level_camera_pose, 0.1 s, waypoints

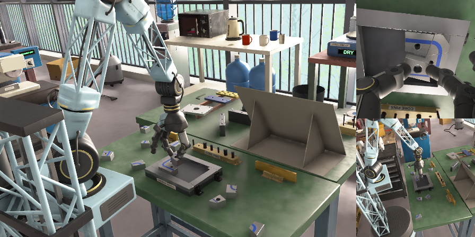R -71 670 1276, -1 100 -1, -75 0 67, 24, tips 0 -20 176, 30 95 176, 0 27 179, -30 94 176. Camera 767, -4 38 92, 100 9 0
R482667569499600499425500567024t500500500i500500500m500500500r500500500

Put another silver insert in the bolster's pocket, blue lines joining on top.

R482672569499600499425500566009t500523489m500463483
